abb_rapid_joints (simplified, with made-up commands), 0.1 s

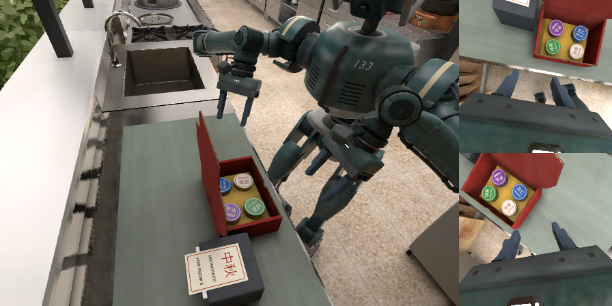R joints 84 44 -65 127 -101 95 54, 415 -118 175, 38 18 -91, 42 -91 0, 65. L joints 71 54 -48 129 -100 99 41, 415 186 179, 38 -18 -91, -43 -90 0, 65. Torso joints 343. Base. Camera 793 313 588, -47 -54 -69, -78 63 4
T_ROB_R: MoveAbsJ [84.4,44.5,-65.2,127.0,-101.2,94.9,53.8], v10, fine, tool0;
T_ROB_R: g_MoveTo 64.6;
T_ROB_L: MoveAbsJ [70.9,53.9,-47.9,128.9,-100.3,99.4,41.2], v10, fine, tool0;
T_ROB_L: g_MoveTo 64.5;
Set_torso [342.5];
Set_base [0.0,0.0,0.0];

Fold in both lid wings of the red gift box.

T_ROB_R: MoveAbsJ [84.4,44.3,-65.3,127.1,-101.2,95.0,54.1], v30, fine, tool0;
T_ROB_L: MoveAbsJ [70.9,54.1,-47.9,128.9,-100.2,99.3,41.1], v20, fine, tool0;
Set_base [-1.8,13.1,-1.4];
